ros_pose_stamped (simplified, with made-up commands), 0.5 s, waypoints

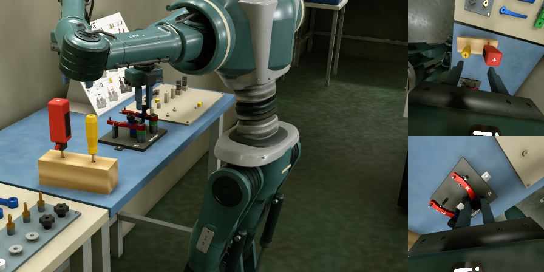R 380 -38 88, 0 0 -100, -36 -93 0, 23. L 312 330 274, 0 0 -100, 99 17 0, 56. Base. Camera -663 1384 734, 46 -80 -39, -86 -52 4
right_pose: {position: {x: 0.3804, y: -0.0377, z: 0.0881}, orientation: {x: 0.983, y: -0.185, z: 0.001, w: 0.001}}
right_gripper: {position: 0.0232}
left_pose: {position: {x: 0.3120, y: 0.3298, z: 0.2739}, orientation: {x: -0.646, y: -0.763, z: -0.001, w: 0.002}}
left_gripper: {position: 0.0558}
base: {forward: 0.0000, left: 0.0000, turn_left: 0.000}

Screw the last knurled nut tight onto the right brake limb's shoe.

right_pose: {position: {x: 0.3806, y: -0.0384, z: 0.0879}, orientation: {x: 0.738, y: -0.675, z: 0.004, w: 0.001}}
right_gripper: {position: 0.0198}
left_pose: {position: {x: 0.3120, y: 0.3296, z: 0.2741}, orientation: {x: -0.646, y: -0.763, z: -0.001, w: 0.002}}
base: {forward: -0.0001, left: 0.0001, turn_left: 0.000}
